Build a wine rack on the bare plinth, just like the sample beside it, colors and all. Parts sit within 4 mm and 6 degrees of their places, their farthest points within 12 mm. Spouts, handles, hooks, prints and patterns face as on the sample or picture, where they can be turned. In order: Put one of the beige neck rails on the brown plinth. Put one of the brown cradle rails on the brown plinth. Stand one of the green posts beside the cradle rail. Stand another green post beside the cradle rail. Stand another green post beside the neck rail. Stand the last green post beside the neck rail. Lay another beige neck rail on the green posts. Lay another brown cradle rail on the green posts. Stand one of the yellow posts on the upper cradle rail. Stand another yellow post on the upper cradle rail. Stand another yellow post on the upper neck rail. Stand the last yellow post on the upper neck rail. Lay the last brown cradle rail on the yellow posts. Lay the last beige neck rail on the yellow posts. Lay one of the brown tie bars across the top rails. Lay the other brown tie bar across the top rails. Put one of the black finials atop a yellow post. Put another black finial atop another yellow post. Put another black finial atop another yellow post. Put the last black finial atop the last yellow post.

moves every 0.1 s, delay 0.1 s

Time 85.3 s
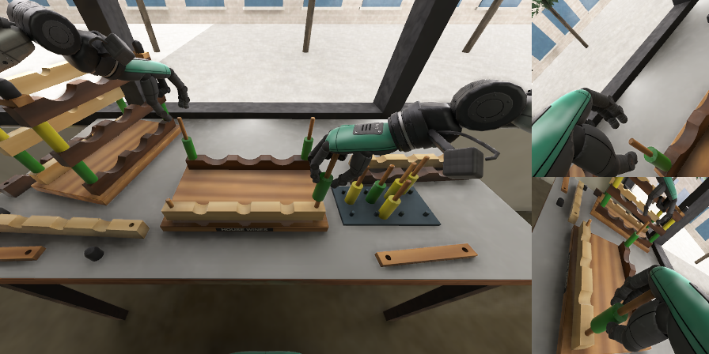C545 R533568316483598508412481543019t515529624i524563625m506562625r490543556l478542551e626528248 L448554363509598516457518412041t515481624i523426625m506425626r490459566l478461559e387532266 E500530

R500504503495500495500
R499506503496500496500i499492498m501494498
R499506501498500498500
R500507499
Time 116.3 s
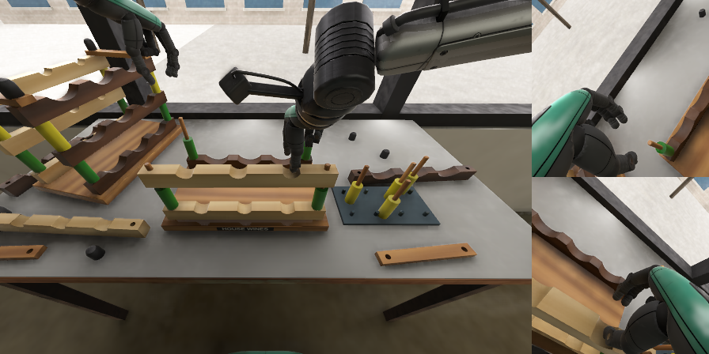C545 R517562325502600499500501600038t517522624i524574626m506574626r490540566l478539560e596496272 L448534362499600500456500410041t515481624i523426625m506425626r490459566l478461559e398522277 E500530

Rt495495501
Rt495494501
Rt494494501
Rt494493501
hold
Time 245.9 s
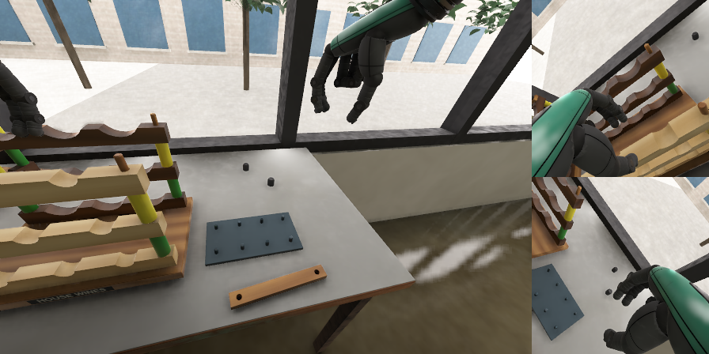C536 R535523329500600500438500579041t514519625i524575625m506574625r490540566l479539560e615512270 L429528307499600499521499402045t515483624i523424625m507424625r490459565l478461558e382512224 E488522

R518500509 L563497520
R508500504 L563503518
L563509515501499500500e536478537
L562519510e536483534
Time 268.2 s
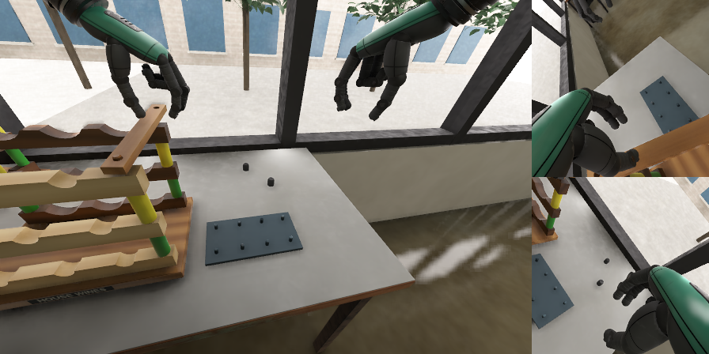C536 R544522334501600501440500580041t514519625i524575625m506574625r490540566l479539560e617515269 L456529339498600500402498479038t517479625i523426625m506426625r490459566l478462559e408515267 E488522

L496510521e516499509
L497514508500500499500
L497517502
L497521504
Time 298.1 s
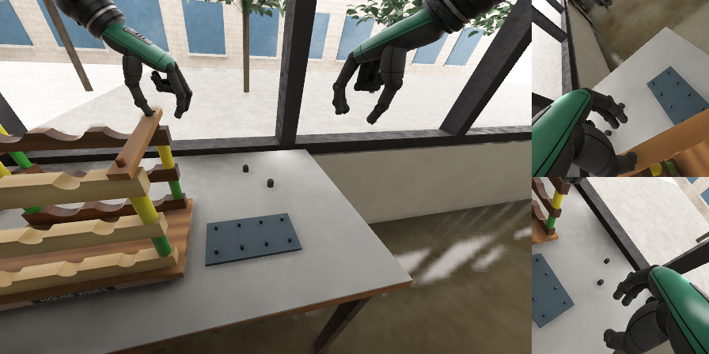C536 R544524334500600501440500580041t514519625i524575625m506574625r490540566l479539560e617515270 L453532350496600502402496479040t515481624i524426625m506425626r490460566l479461560e416515274 E488522

hold
hold
Lt507499502
hold
hold
hold
hold
hold
hold
Lt507498501
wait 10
Lt506498501
hold
hold
hold
Lt506497500
hold
hold
Lt505497501
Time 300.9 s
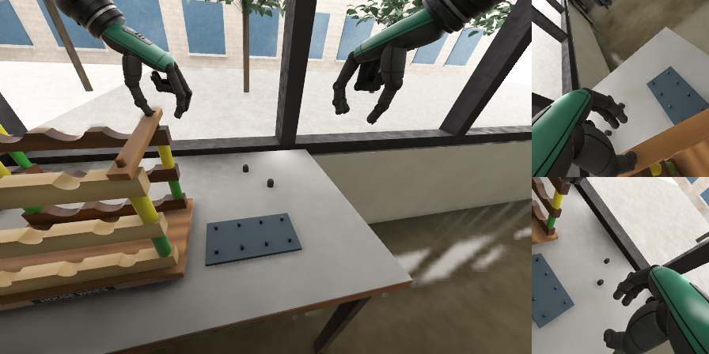C536 R544524334500600501440500580041t514519625i524575625m506574625r490540566l479539560e617515270 L453532350496600501402496479040t515480624i524426625m506425626r490460566l479461560e416515274 E488522

hold
hold
hold
hold
hold
Lt504497502
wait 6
Lt504498501
hold
hold
hold
hold
hold
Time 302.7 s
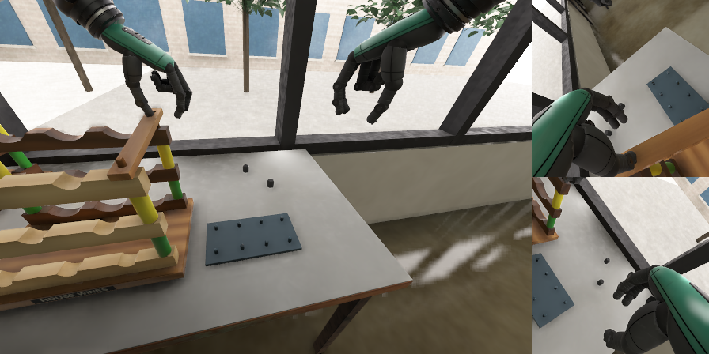C536 R544523334500600501440500580041t514519625i524575625m506574625r490540566l479539560e617515270 L453532350496600501402496479040t514480624i524426625m506425626r490460566l479461560e416515274 E488522

Lt504498500
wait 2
L497525507498501496500
L498515505499501498500t503501501i500498500m500498499
L500498501500500500500m500498500
L501488499501499501500t503502502
L500484496
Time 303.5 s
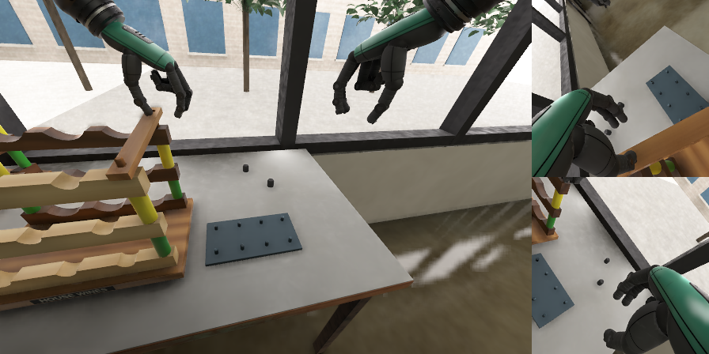C536 R544524334500600501440500580041t514519625i524575625m506574625r490540566l479539560e617515269 L453531349494600501402494479041t516480624i524424625m506424625r490460566l479461560e416515272 E488522

L498487487502501499500t499501500
L494493476503502498500t498501499
L490499470504502498500e460507475
L488503468504502498500e461508472
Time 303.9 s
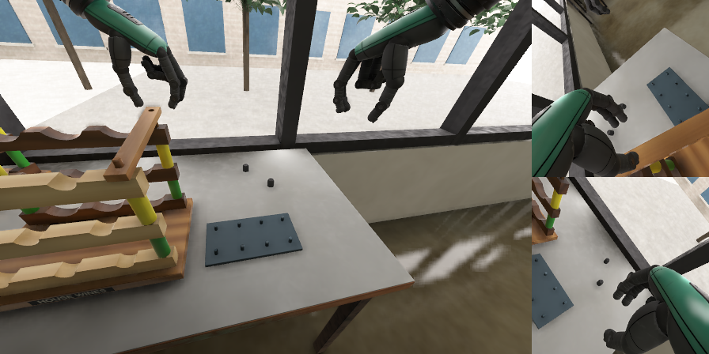C536 R544523334500600501440500580041t514519625i524575625m506574625r490540566l479539560e617515269 L452526344494600505402495480043t516482625i524424625m506423626r490460566l479461560e411514269 E488522

L491508475503502499500
L496515486
L499518495
L500517499
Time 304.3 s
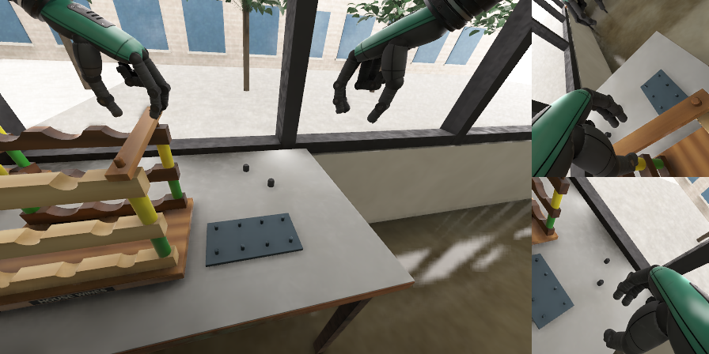C536 R544523334500600500440500580041t514519625i524575625m506574625r490540566l479539560e617515269 L449530334496599510402498482044t515483624i524424625m506423626r490460566l479461560e398518259 E488522

L500511500
hold
hold
hold
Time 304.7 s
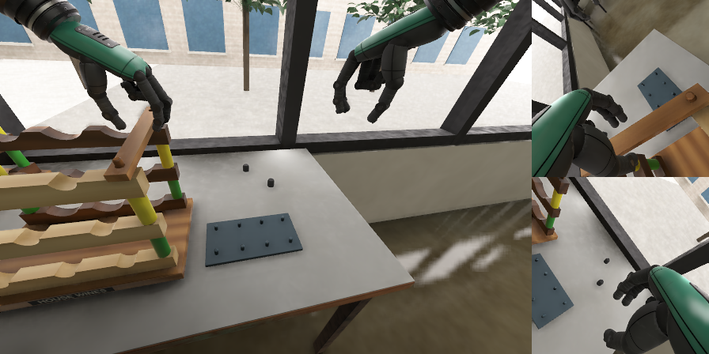C536 R544523334501600500440500580041t514519625i524575625m506574625r490540566l479539560e617515269 L449533334496600509402498482044t515483624i524424625m506423626r490460566l479461560e397520259 E488522

hold
hold
L500502501
hold
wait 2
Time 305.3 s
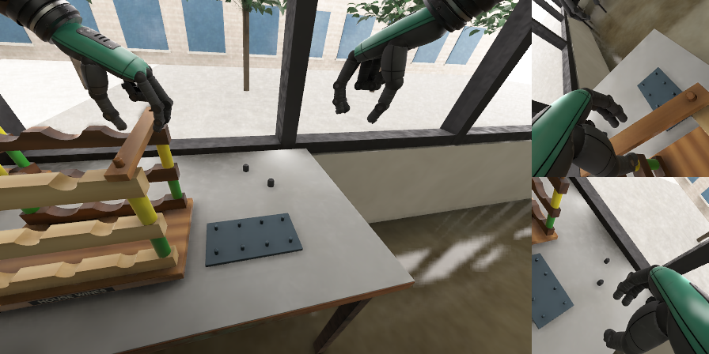C536 R544524334501600500440500580041t514519625i524575625m506574625r490540566l479539560e617515269 L449534334496600509402498482044t515483624i524424625m506423626r490460566l479461560e397520259 E488522

L500502499t500497500i500503500m500503500
L500504499t500495500i500505500m500506500
L500505499i500505500
L500505499500500499500t499496500i500505500m500506500
Lt499496500i500505500m500506500
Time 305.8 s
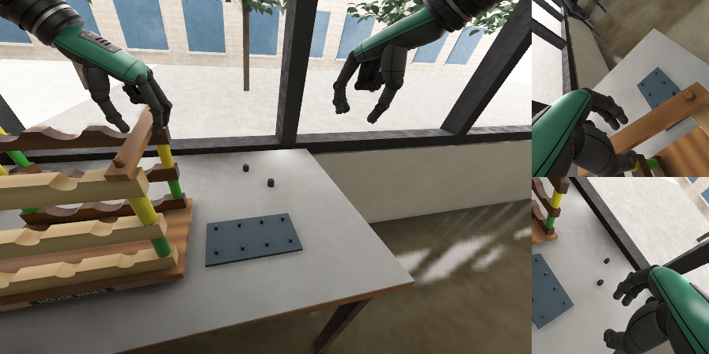C536 R544524334501600500440500580041t514519625i524575625m506574625r490540566l479539560e617515269 L449535334496600509402498482035t516479624i524428625m506428626r490460566l479461560e397520259 E488522

Lt500496500i500505500m500506500
Lt500496500i500505500m500506500
Lt500495500i500505500m500501499
Lt500496499i500502499m500503498
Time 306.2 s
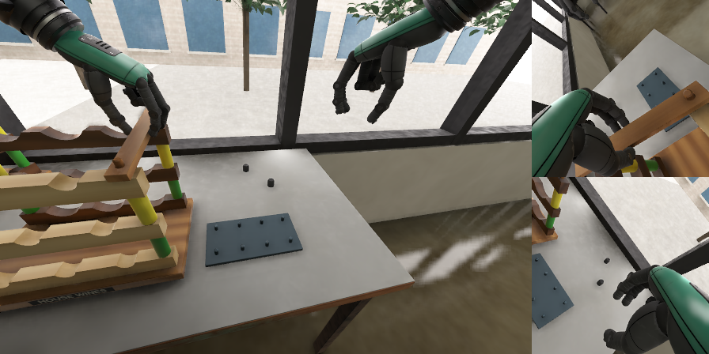C536 R544524334501600500440500580041t514519625i524575625m506574625r490540566l479539560e617515269 L449536334497600509402499482026t515475625i524434626m506434626r490460566l479461560e396521258 E488522

L499500500t501487497i499505498m500507497r500499498l500500498
Lt502479493i498510497m499512496r500500497
Lt502477492i498512496m499513495l501500497
Lt502477492i499512496m499513495r500500497
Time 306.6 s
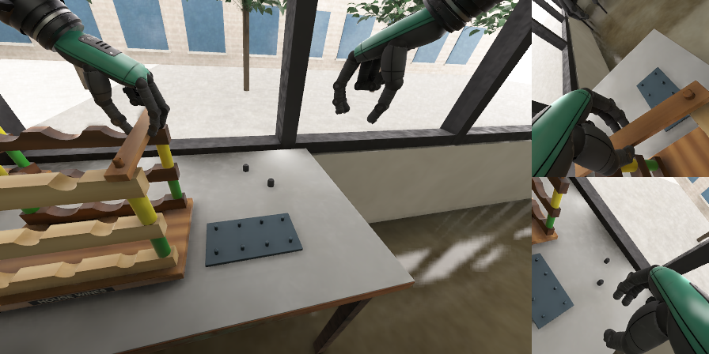C536 R544524334501600500440500580041t514519625i524575625m506574625r490540566l479539560e617515269 L449536334497600509402499482023t515473624i523435625m506435625r490460563l479461558e396521258 E488522

L500499500r500500497l501499497
Lr500500497
Lr500500497l500500498
Lt502477492r500500497l500500498
hold
